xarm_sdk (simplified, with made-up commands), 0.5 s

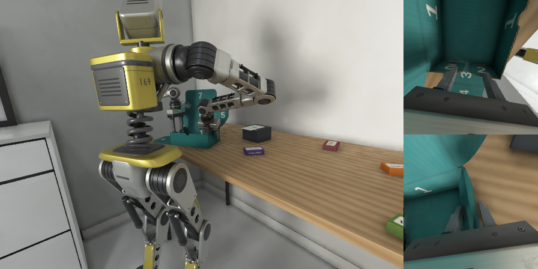R 412 -81 43, 51 5 -86, -1 -100 -6, 37. L 397 140 84, 0 0 -100, -99 12 0, 60. Base. Camera -520 -507 326, 85 46 -25, 46 -89 -6
right.set_servo_cartesian([412.0, -81.5, 42.9, -176.2, -30.4, -2.3])
right.set_gripper_position(286)
left.set_servo_cartesian([396.9, 140.3, 83.8, -179.9, -0.1, -96.6])
left.set_gripper_position(464)
base.move(0.0, 0.0, 0.0)

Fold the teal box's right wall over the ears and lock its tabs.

right.set_servo_cartesian([411.0, -91.6, 36.6, -180.3, -30.2, -1.7])
right.set_gripper_position(94)
left.set_servo_cartesian([394.6, 141.6, 72.8, -180.2, -0.1, -96.7])
left.set_gripper_position(473)
base.move(-0.1, 0.0, 0.0)
